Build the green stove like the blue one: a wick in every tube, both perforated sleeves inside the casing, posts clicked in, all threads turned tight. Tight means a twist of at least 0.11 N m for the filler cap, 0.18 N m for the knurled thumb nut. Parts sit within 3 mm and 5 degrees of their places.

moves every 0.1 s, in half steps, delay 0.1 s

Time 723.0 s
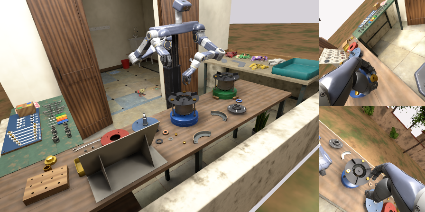C527 R505585584500600500562500421038t515520625i524573625m506573626r490540566l479539560e441580644 L547637617500600500595500532016t515472624i524440626m506441625r490458556l478458551e630595674

hold
hold
hold
hold
L523490516500486500500
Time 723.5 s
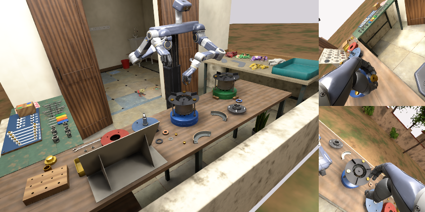C527 R506584585500600500562500421038t515520625i524573625m506573626r490540566l479539560e441580644 L547637617500600500595500532016t515472624i524440626m506441625r490458556l478458551e630595674

L550482530500472500500
L574474542500462500500
L584470549500454500500
L587470552500450500500e563506573
L586472552501450498500
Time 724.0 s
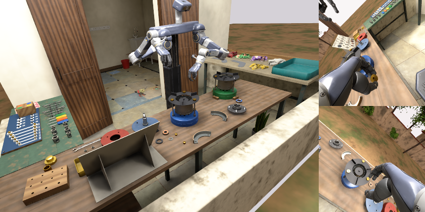C527 R506584585500600500562500421038t515520625i524573625m506573626r490540566l479539560e441580644 L566631628499600500577501564016t515472624i524440626m506441625r490458556l478458551e646599690

L587476552501450498500
L587480552501450498500
L589486553502450499500t501485496i498511496r500499500
L591490555502450499500e522514589
L593496556501450498500e516512593
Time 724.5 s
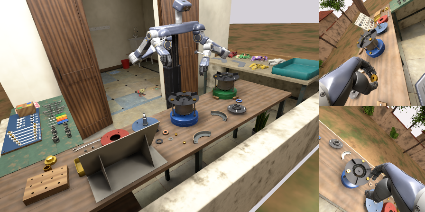C527 R505584585500600500562500421038t515520625i524573625m506573626r490540566l479539560e441580644 L590626641499600500539501592016t515472624i524440626m506441625r490457556l478458551e655603714

L593498554501450498500e508514595
L593500554502450499500e498514595
L591502555502450499500e489512594
L591504555502450499500e484510593
L591504553502452499500e479508587
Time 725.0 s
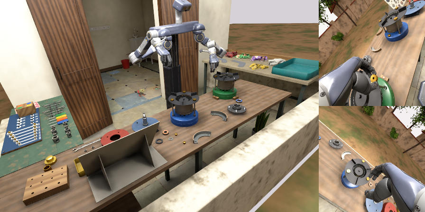C527 R506584585500600500562500421038t515520625i524573625m506573626r490540566l479539560e441580644 L614626655499600499492500600016t515472624i524440625m506442625r490457556l478458551e653607741

L591506553502452499500e472508582
L589510553501450498500e467508578
L589512555501450498500e463506571
L589512553500452500500e463506562
L587514552500452500500e464504550
